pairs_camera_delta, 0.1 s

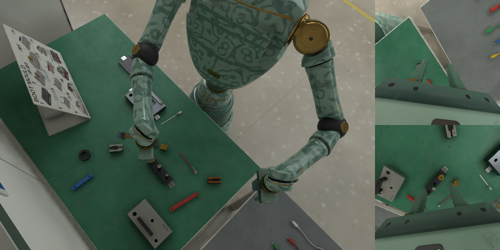R -152 106 1022, -9 41 91, -6 -91 41, 54. L 261 247 1005, -10 40 91, -2 91 -41, 48. Base. Camera 1162, 10 -42 -90

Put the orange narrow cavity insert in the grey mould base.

R: position x=-2 y=+8 z=+18 | L: position x=-1 y=+8 z=+17
